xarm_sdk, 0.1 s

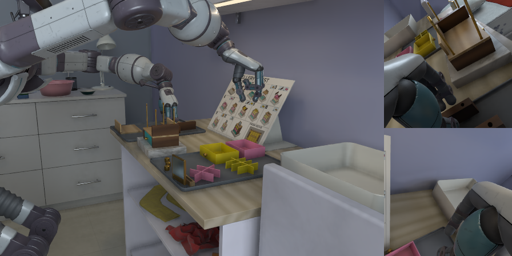R 902 -74 222, 4 -3 -100, 79 -60 5, 11, tips 22 36 153, 23 80 155, 9 54 93. L 649 266 50, 1 -5 -100, -31 95 -5, 22, tips 22 -37 154, 33 -80 155, 9 -79 155. Base. Camera 529 -1208 388, 15 96 -23, 99 -15 0
right.set_servo_cartesian([901.7, -74.4, 221.7, 176.9, -0.1, 52.8])
right.set_gripper_position(76)
right.move_thumb(21.7, 36.0, 153.1)
right.move_index(23.3, 79.8, 154.8)
right.move_middle(8.8, 54.3, 92.5)
left.set_servo_cartesian([649.4, 265.7, 50.3, -176.9, -0.2, -162.0])
left.set_gripper_position(158)
left.move_thumb(21.5, -36.9, 153.6)
left.move_index(33.4, -79.5, 154.8)
left.move_middle(9.1, -79.2, 154.6)
base.move(0.0, 0.0, 0.0)

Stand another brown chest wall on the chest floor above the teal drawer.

right.set_servo_cartesian([902.1, -74.3, 221.5, 176.9, -0.1, 52.8])
right.move_thumb(21.9, 36.2, 153.1)
right.move_index(23.3, 79.8, 154.7)
right.move_middle(8.8, 54.3, 92.3)
left.set_servo_cartesian([649.2, 264.7, 45.4, -176.9, -0.2, -162.0])
left.set_gripper_position(160)
left.move_thumb(21.6, -36.7, 153.7)
left.move_index(33.5, -79.8, 154.4)
left.move_middle(9.1, -79.4, 154.9)
base.move(0.1, -0.1, 0.0)
